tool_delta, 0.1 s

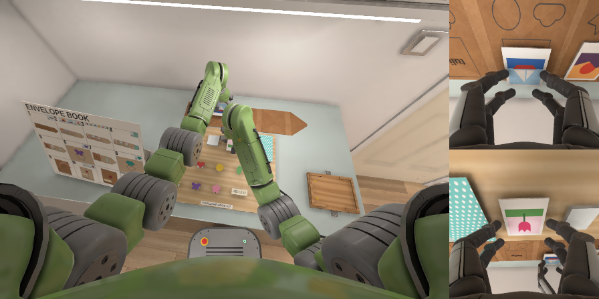R 50 640 424, 5 94 34, -99 0 14, 74, tips 18 -45 146, 18 44 146, -18 45 146, -18 -45 146. L -19 645 628, 4 94 35, -99 0 14, 51, tips 18 33 146, 18 -33 147, -18 -23 145, -18 23 145. Base. Head 0 60. Camera 681, 0 87 50, 100 0 0

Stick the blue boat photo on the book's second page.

R500500500t500500500i500500500m500500500r500500500 L504500503500500499485t500493499i500511498m500499500r500500500 B500500500 E500500
